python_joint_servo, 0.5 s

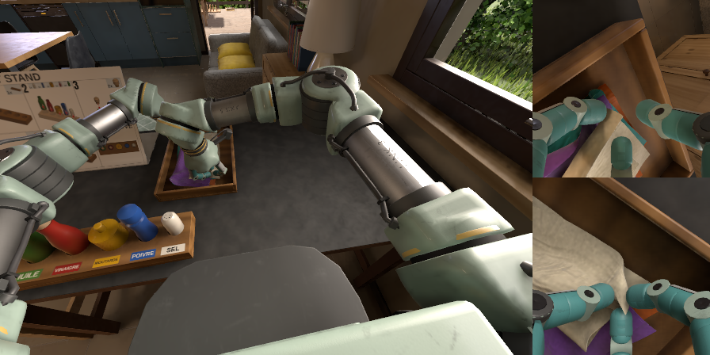R joints 98 -2 -102 84 -130 97 56, 541 82 39, 33 -6 -94, -94 -5 -33, 11, tips 0 -15 143, 12 7 142, -11 6 142. L joints 83 26 -80 61 -131 70 21, 764 178 50, 56 -16 -81, 83 10 55, 28, tips 0 22 147, 19 -11 147, -20 -11 147. Torso joints 244. Base. Head -10 48. Camera 105 -12 477, 65 -12 -75, -17 -98 0
right.servo_j([1.709, -0.032, -1.775, 1.472, -2.276, 1.695, 0.983])
right.gripper.move(0.011)
right.move_thumb(0.000, -0.015, 0.143)
right.move_index(0.012, 0.007, 0.142)
right.move_middle(-0.011, 0.006, 0.142)
left.servo_j([1.453, 0.445, -1.392, 1.062, -2.287, 1.221, 0.368])
left.gripper.move(0.028)
left.move_thumb(0.000, 0.022, 0.147)
left.move_index(0.019, -0.011, 0.147)
left.move_middle(-0.020, -0.011, 0.147)
torso.move(0.244)
base.move(0.000, 0.000, 0.000)
head.move(-0.175, 0.839)

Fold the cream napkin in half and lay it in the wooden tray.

right.servo_j([1.712, -0.032, -1.774, 1.472, -2.274, 1.697, 0.981])
right.gripper.move(0.028)
right.move_thumb(0.000, -0.022, 0.147)
right.move_index(0.019, 0.011, 0.147)
right.move_middle(-0.019, 0.011, 0.146)
left.servo_j([1.455, 0.448, -1.392, 1.067, -2.287, 1.225, 0.369])
left.move_index(0.019, -0.011, 0.146)
left.move_middle(-0.019, -0.011, 0.147)
head.move(-0.176, 0.839)
